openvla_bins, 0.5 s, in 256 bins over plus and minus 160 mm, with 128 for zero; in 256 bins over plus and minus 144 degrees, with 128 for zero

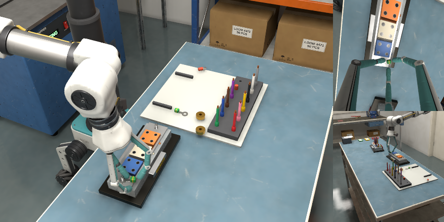R -83 162 858, 19 71 68, 73 36 -58, 27, tips 0 -18 198, 16 10 199, -20 12 199. Base. Camera 754, -5 -74 -67

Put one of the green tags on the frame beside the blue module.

131 102 119 128 129 130 47 128 125 128 128 128 129 131 126 128 128 128 128
